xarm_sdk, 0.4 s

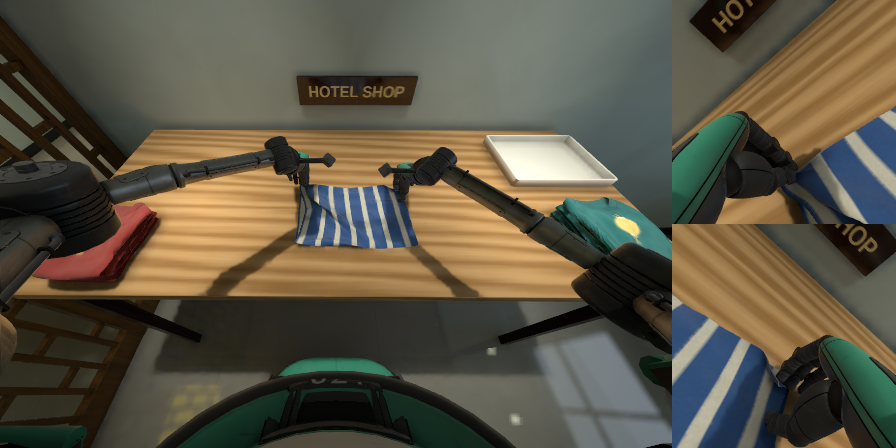R 609 -194 831, 4 1 -100, 100 2 4, 32, tips 15 23 124, 21 71 125, 4 70 125, -13 71 122, -28 73 109. L 641 98 845, 9 -1 -100, -100 4 -9, 0, tips 14 -44 125, 21 -51 126, 3 -49 126, -13 -47 121, -28 -49 109. Base. Head 0 48. Camera 115 0 1326, 60 0 -80, 0 -100 0
right.set_servo_cartesian([609.5, -194.1, 831.1, 177.4, -0.3, 90.9])
right.set_gripper_position(286)
right.move_thumb(15.1, 23.2, 124.4)
right.move_index(21.0, 70.7, 125.4)
right.move_middle(4.0, 70.3, 125.4)
right.move_ring(-12.6, 70.9, 121.8)
right.move_little(-27.8, 72.8, 109.2)
left.set_servo_cartesian([640.9, 97.8, 844.7, -175.0, -0.4, -92.1])
left.set_gripper_position(0)
left.move_thumb(13.8, -43.7, 125.0)
left.move_index(20.5, -51.4, 125.9)
left.move_middle(2.8, -48.6, 126.1)
left.move_ring(-12.6, -46.9, 121.2)
left.move_little(-27.6, -49.3, 109.2)
base.move(0.0, 0.0, 0.0)
head.move(0.0, 48.1)

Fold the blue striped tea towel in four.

right.set_servo_cartesian([609.5, -194.1, 831.0, 177.4, -0.3, 90.9])
right.set_gripper_position(290)
right.move_thumb(15.2, 22.9, 124.4)
right.move_index(21.0, 70.7, 125.3)
right.move_middle(4.1, 70.7, 125.4)
right.move_ring(-12.6, 71.1, 121.8)
right.move_little(-27.8, 73.0, 109.2)
left.set_servo_cartesian([651.5, 99.9, 832.2, -176.4, -0.1, -92.1])
left.move_thumb(17.8, -71.4, 112.8)
left.move_index(19.1, -33.7, 118.4)
left.move_middle(4.6, -39.7, 121.4)
left.move_ring(-12.6, -46.7, 121.1)
left.move_little(-27.5, -49.5, 109.2)
base.move(0.1, 0.0, 0.0)
